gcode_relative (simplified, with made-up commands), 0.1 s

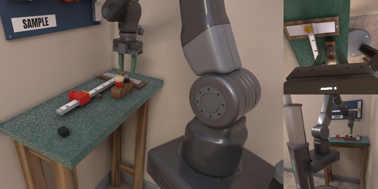R 516 -9 947, 0 0 -100, -88 -48 0, 43. Base. Camera -177 396 1241, 73 -51 -45, -55 -83 5

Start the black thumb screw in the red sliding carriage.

G91 G1 X0.0 Y0.2 Z-3.8
